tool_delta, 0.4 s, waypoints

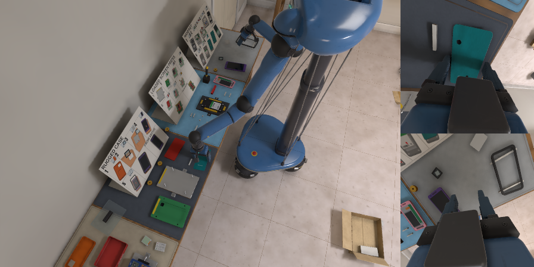R 243 1373 1611, -27 93 24, 65 -1 76, 50. L -49 1499 747, 13 99 -6, 95 -14 -28, 78. Base. Camera 1518, -3 85 52, 100 4 0

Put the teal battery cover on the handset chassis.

R500500500 L500500501500500500487 B500500500
